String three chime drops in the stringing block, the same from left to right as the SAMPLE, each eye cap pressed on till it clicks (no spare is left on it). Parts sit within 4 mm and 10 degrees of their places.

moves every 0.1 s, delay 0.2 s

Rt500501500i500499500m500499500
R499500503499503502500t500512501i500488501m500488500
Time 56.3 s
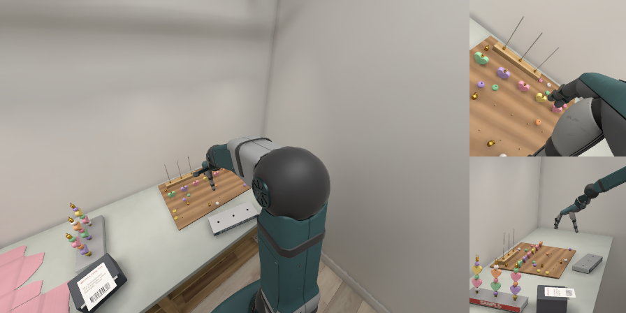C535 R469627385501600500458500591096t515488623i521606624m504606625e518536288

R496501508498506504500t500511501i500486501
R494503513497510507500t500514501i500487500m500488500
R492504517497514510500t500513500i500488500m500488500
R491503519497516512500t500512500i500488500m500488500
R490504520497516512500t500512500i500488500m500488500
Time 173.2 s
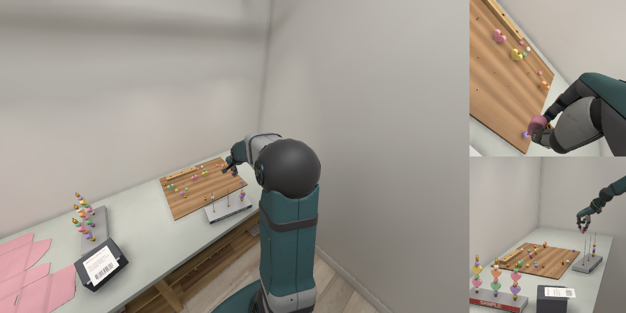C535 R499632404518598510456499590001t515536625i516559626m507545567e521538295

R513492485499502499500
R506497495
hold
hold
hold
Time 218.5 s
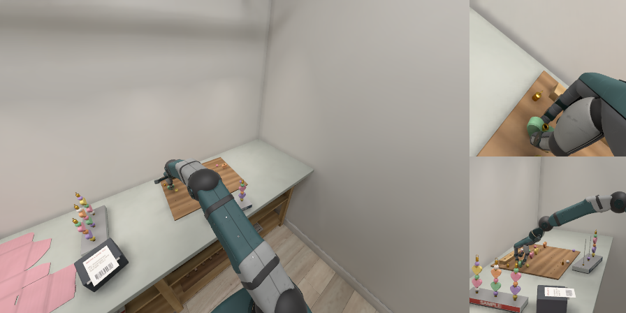C535 R404667415494600496445500583003t515532624i516557626m507543574e477582331

Rm500500497
Rm500500497
R500498500m500500497
R500489500
R501478500
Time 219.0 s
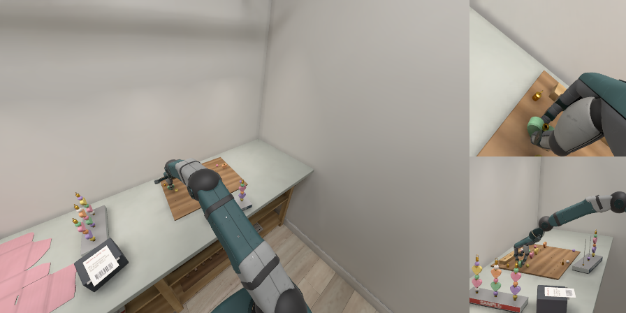C535 R404667415494600496445500583002t515533625i516557625m507544568e477582331

R507471498
R514469495500501500500
R528473489500503500500
R541478485500504500500
R548481482500504500500
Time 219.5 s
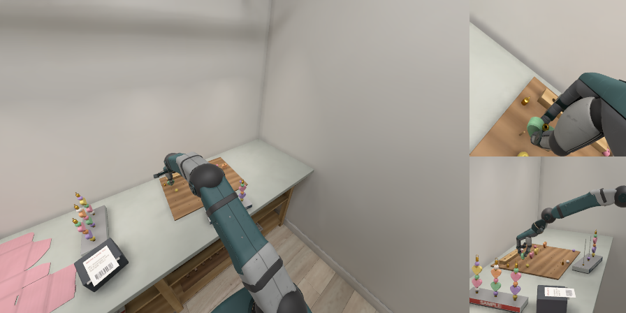C535 R408656413494600496446500584002t515533625i516557625m507544567e480575328

R549482482500505500500
R550483482499505499500
R550483482499505499500
R550483482499506499500
R551483482499506500500
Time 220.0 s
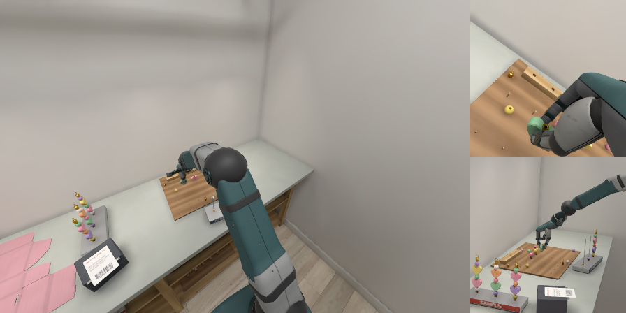C535 R432646404493600497453499588002t515533625i516557625m507544567e494555318

R551483482499506499500
R551483483499506499500
R551482483499507499500
R551482482500508500500
R551482482500508500500
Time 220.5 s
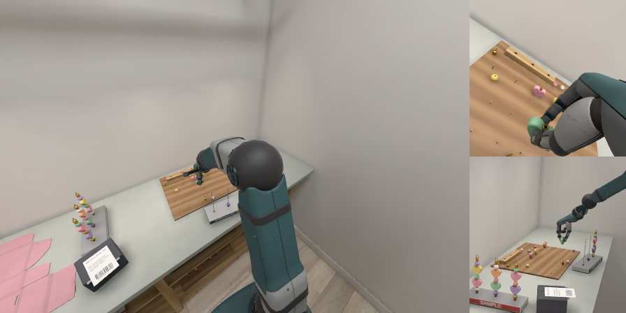C535 R457638395493600498463500593002t515533625i516557625m507544567e508543304

R551483483499508499500
R551483483499509499500
R549484484499509499500
R542486486500508499500
R533489490500506499500
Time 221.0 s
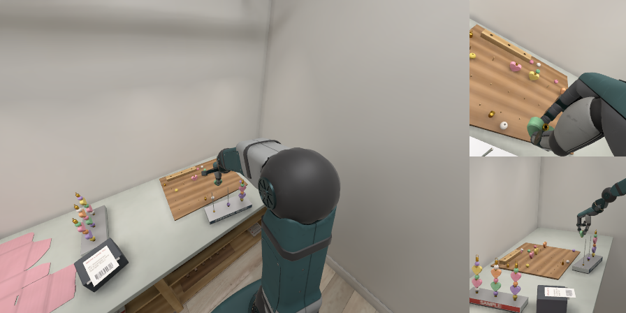C535 R481629385492600499478499597002t515533625i516557625m507544567e520536286

R520494495499504499500t501506498i500496499
hold
hold
hold
hold
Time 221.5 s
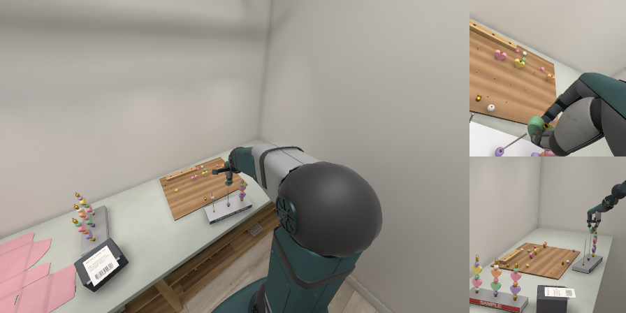C535 R492625381493600499485500599002t515534624i516558626m507544567e524535276

hold
R499501500501499499500
R498501499501497498500
R498501499502496498500
R498501500502496498500
R498501499502496498500
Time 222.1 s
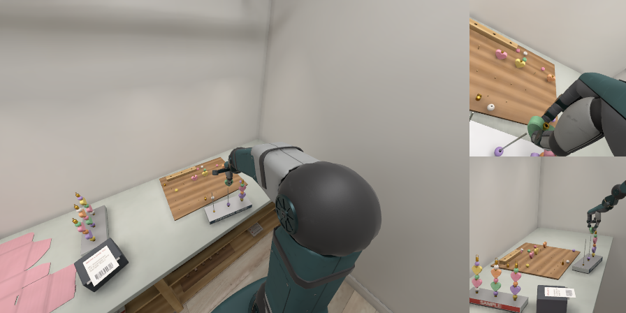C535 R492625381494600499484500599002t515534624i516558626m507544567e524535277

R497502499501496498500
R497502499501496498500
R498502500501497498500
R499504500501498499500
R499507499
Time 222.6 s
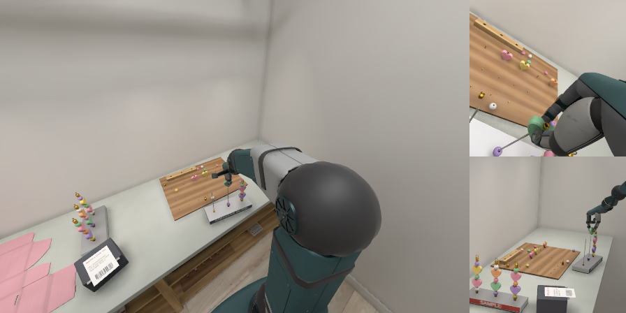C535 R491626381498600502476498597002t515534624i516558626m507544567e523535277

R500514499
R500520500
R500520501500502501500
R501517500499504503500
R502511500498509506500
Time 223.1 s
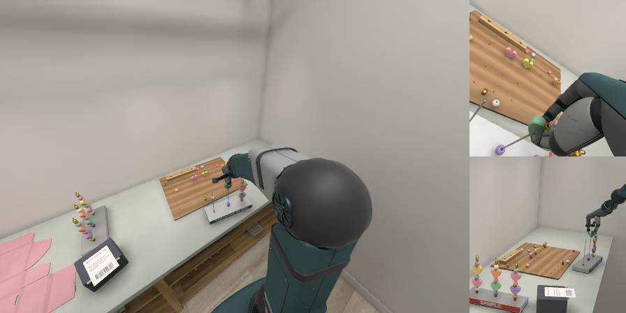C535 R491632381499600502474497597002t515534624i516558626m507544567e523535279

R502505500498512509500
R502502500498514510500
R502501500498515510500
R502502500498515511500
R502505500499514510500
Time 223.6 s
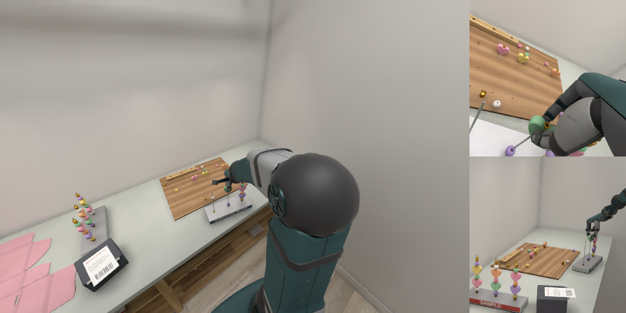C535 R491637381488599501490498599002t515534624i516558626m507544567e522535282

R502519500500509507500
R501534500
R500541501
R500538500
R501528499500500500500
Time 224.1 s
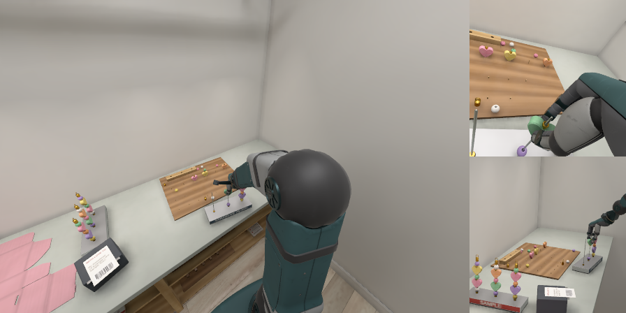C535 R491644381474597503509500600002t515534624i516558626m507544567e521536286

R501519499
R501509500
R500503500
hold
hold
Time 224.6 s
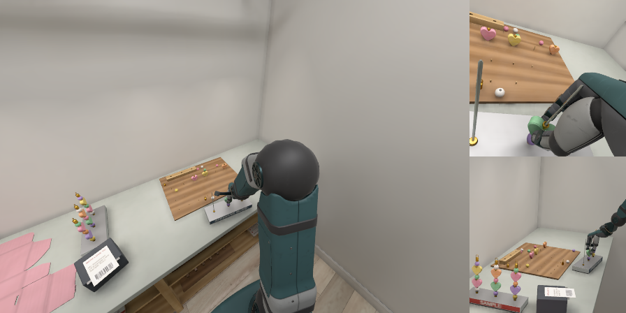C535 R491657381474597502509500600002t515534624i516558626m507544567e519539297

Rt500502499i501497499
Rt500499500i500499500
Rt500498500i500502500
Rt500496500i499505500
Rt500493500i499509499m500500502
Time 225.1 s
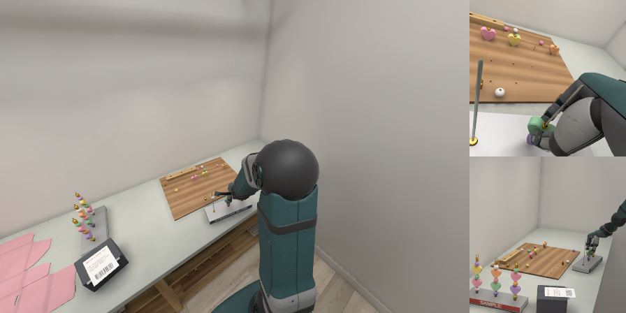C535 R491657381474597502509500600003t515533624i516558626m507544567e519539297

Rt500495500m500501503
Rt501498500i500504500m500501504
hold
R500493500t500499500i500502500m499500502
R500480500i500501500m499500502
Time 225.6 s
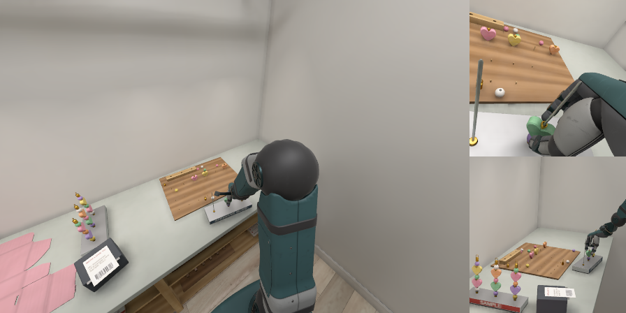C535 R491657381474597502509500600014t515527624i515567625m507544570e519539297

R500464500
R500452500m500500502
R500447501500498499500
R499449504499495496500m500499501
R498460507499491493500m500499501
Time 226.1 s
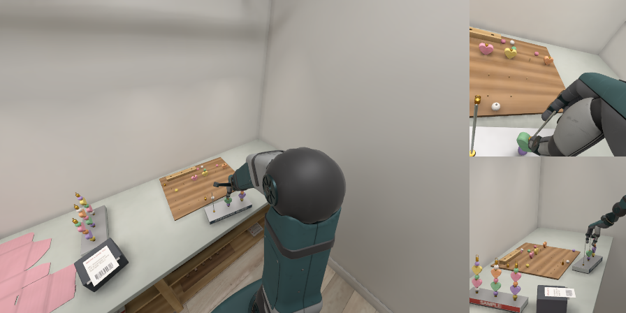C535 R491641381474597503509500600015t515526624i515568625m506544573e521536286

R496477509500487490500
R495492512500485489500
R494502517501485489500
R492507523502485489500
R491511527502484489500
